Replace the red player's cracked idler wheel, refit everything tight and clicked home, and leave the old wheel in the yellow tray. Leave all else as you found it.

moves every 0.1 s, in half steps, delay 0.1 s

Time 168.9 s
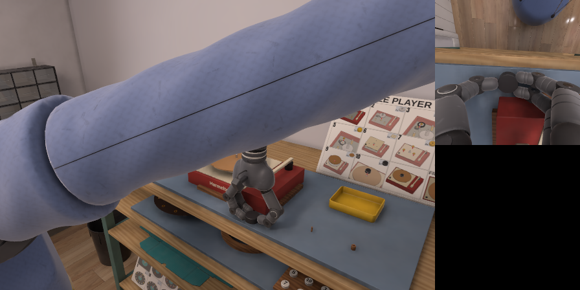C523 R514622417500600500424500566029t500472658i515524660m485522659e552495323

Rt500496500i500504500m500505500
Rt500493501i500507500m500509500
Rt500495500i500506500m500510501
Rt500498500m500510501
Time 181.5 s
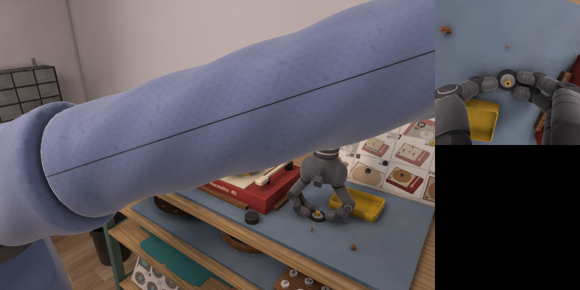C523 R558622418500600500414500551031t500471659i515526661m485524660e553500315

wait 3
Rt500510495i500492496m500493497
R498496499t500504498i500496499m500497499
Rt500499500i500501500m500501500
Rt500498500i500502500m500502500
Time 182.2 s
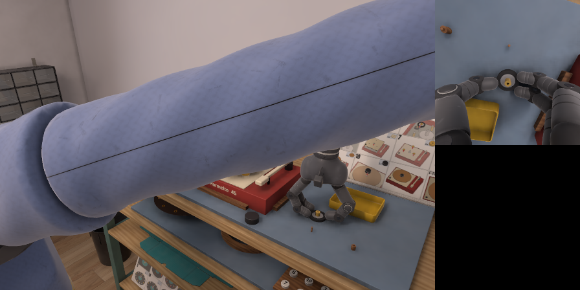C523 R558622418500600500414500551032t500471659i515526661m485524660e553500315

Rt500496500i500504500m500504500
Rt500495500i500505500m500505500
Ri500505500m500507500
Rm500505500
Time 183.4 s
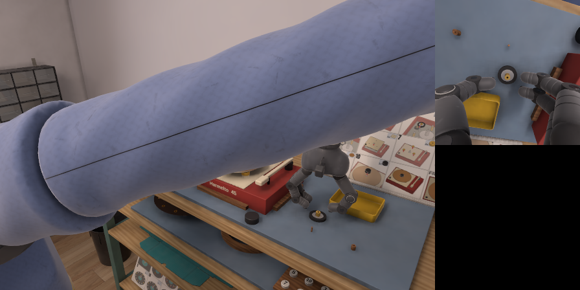C523 R558614418500600500414500551043t500467659i515532661m485532660e552498314

R478416522e485458512
R462416542500504500500e485456533
R445432560500506500500e489462553
R433452571500506500500e490468568
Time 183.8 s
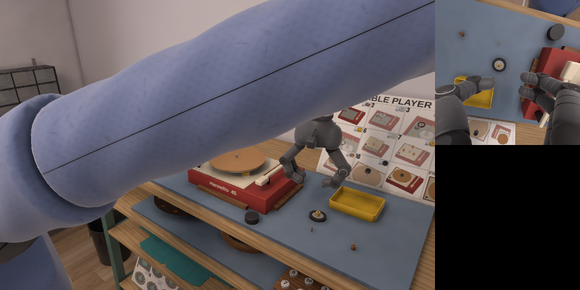C523 R552597425500600501416500553043t500467659i515532661m485532660e549489316

R427468576499506502500e492474577
R426484578499508502500e491482581
R426490581500508500500e490486583
R425496579502508501500e490492583
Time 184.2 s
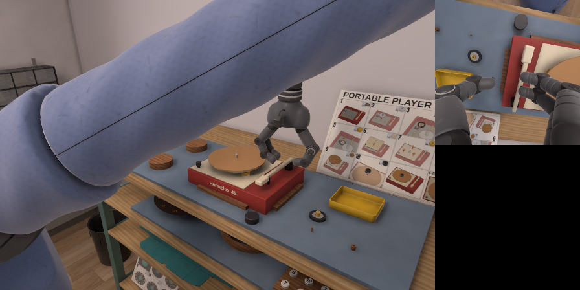C523 R537592441500600500419500558043t500467659i515532661m485532660e546482332

R424496581502508501500e490496583
R424496581502506501500e487498583
R425498579502506501500e483498585
R431498574502506501500e481498579
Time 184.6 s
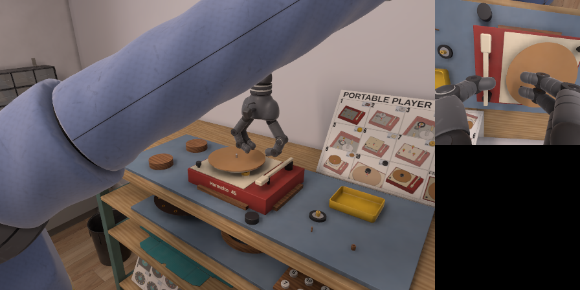C523 R521592459500600500422500562043t500467659i515532661m485532660e542479352

R434498569502506501500e482502573
R450504553502506501500e488508554
R465510534
R482510517
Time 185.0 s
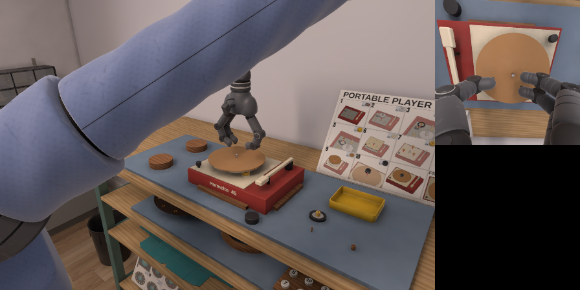C523 R509593472499600500425499566043t500467659i515532661m485532660e538478368

hold
hold
hold
hold
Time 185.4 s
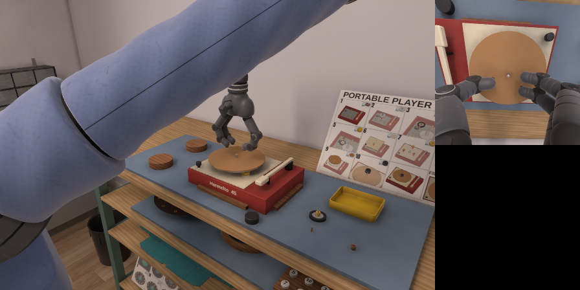C523 R507594473499600501425499566043t500467659i515532661m485532660e537479370

Rt500492504i500508504m500508504
Rt500467512i500533512m500532512
Rt500437508i500564509m500564509
Rt500428495i500570498m500570498
Rt500447488i500556488m500556488
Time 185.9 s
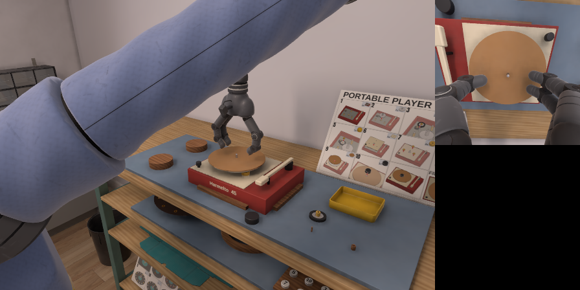C523 R507594473499600501425499566102t500437671i515562673m485561673e537480370

Ri500531487m500531487
Rt500488493m500513493
Ri500504497
Rt500501502i500498501m500497502
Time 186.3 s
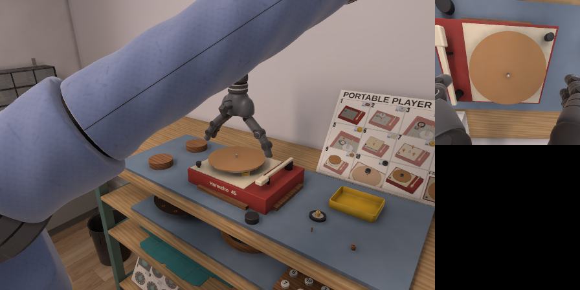C523 R507594473499600501425499566152t500384659i515618661m485617661e537479370

R496510499t500504504i500494503m500494503
R496524499t500505505
R497532501t500505504i500495503m500495503
R497530501t500502501i500499500m500499500
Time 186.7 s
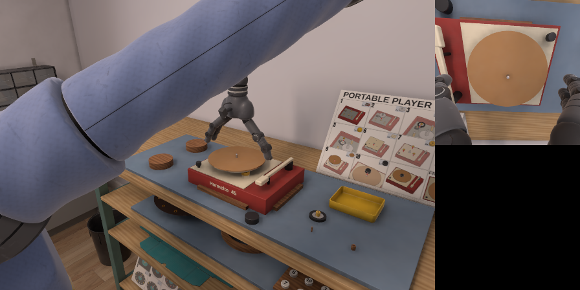C523 R507597473499600501425499566152t500385661i515614663m485613663e538481371

R496526499t500506504i500496503m500496503
R496522499t500500501i500501500m500498501
R497518501t500505503i500496502m500494503
R497516501t500499499i500499500m500500499e504510505
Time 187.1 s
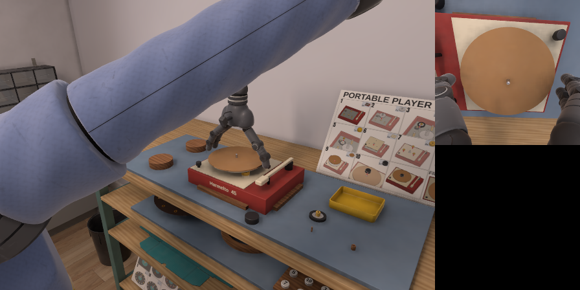C523 R507603473499600501425499566152t500390664i515611665m485610665e539485372

R496510499m500502499
Rm500503499
hold
R498496499t500499500
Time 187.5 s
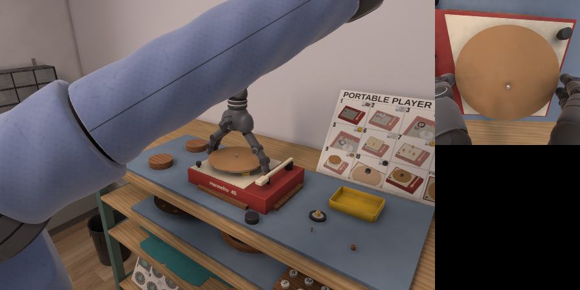C523 R507606473499600501425499566152t500389663i515610665m485610665e540486373

hold
hold
Rt500505505i500495505m500493506
Rt500512509i500489508m500488509
Rt500514509i500488508m500487509
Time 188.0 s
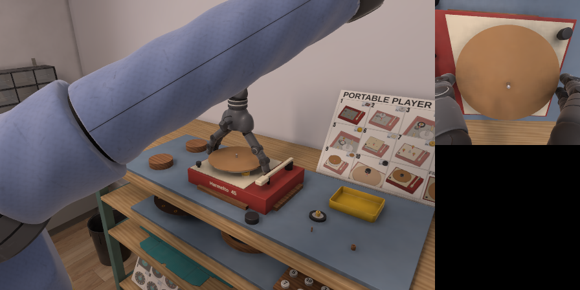C523 R507606473499600501425499566152t500390665i515608667m485608667e540486373

Rt500509506i500493505m500492505
Rt500505503i500499501m500496502
Rt500507504i500497502m500494503
Rt500509504i500494502m500492503
hold
Rt500508504m500492504
Rm500492504
hold
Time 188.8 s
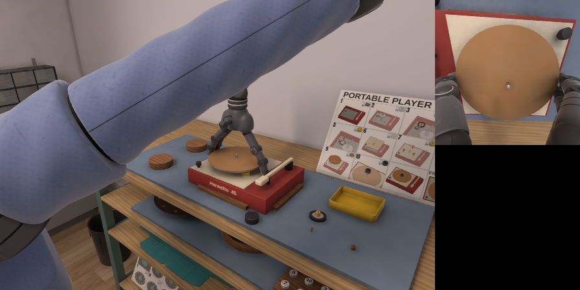C523 R507606473499600501425499566152t500396669i515604670m485604670e540486373

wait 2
R497496501
R497492501
R497490501
R497484501
R498478499
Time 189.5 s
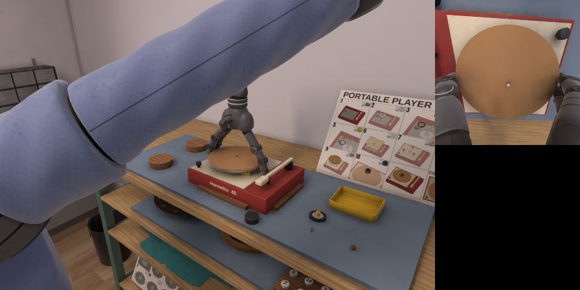C523 R507605473499600501425499566152t500396669i515604670m485603670e540485373

R498472499
R496472499
R497480501
hold
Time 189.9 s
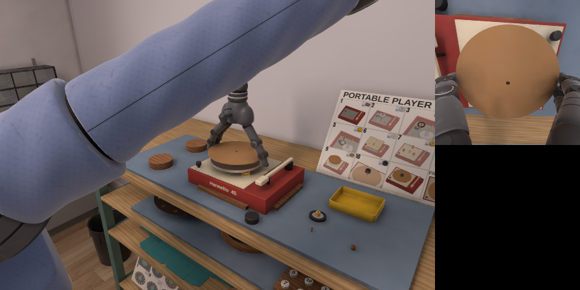C523 R507600473499600501425499566152t500396669i515603670m485603670e539483371

hold
hold
R493480507
R485466519e487484513
